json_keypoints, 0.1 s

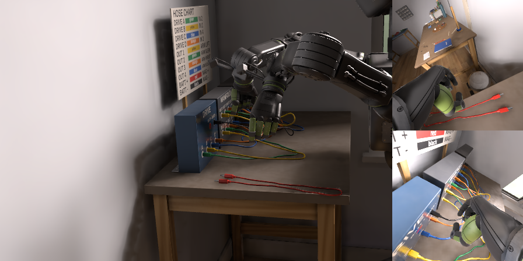R 519 -7 140, 23 5 -97, 2 -100 -5, 9, tips 18 30 106, 18 64 108, 7 44 74, -10 41 65, -22 39 59. L 398 285 137, 24 0 -97, 1 -100 0, 9, tips 18 -30 106, 18 -65 108, 7 -43 74, -10 -40 66, -22 -39 59. Base. Camera 137 1486 504, 32 -91 -26, -95 -31 -7
{"right": {"points": [491.9, -12.5, 256.5, 518.7, 7.9, 140.4, 519.3, -21.0, 139.1], "thumb": [17.8, 29.9, 106.1], "index": [17.6, 64.0, 107.6], "middle": [6.5, 43.6, 73.5], "ring": [-10.2, 41.1, 64.6], "little": [-21.6, 39.4, 58.9]}, "left": {"points": [369.2, 285.1, 254.0, 397.8, 270.1, 137.5, 397.7, 299.4, 137.4], "thumb": [17.6, -29.7, 106.3], "index": [17.5, -64.5, 107.9], "middle": [6.7, -43.4, 73.7], "ring": [-10.0, -40.5, 65.6], "little": [-21.6, -38.8, 59.3]}, "base": [0.0, 0.0, 0.000]}

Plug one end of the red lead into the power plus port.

{"right": {"points": [481.6, -12.3, 259.1, 508.4, 7.7, 142.9, 508.5, -21.3, 141.6], "thumb": [17.8, 29.3, 106.0], "index": [17.9, 64.1, 107.3], "middle": [6.5, 43.7, 73.7], "ring": [-10.2, 40.1, 65.6], "little": [-21.3, 39.4, 59.1]}, "left": {"points": [369.1, 285.4, 254.1, 397.7, 270.3, 137.6, 397.5, 299.9, 137.4], "thumb": [17.1, -30.1, 106.4], "index": [17.5, -64.1, 107.2], "middle": [6.6, -43.4, 73.8], "ring": [-10.0, -40.5, 65.8], "little": [-21.4, -38.8, 59.3]}}
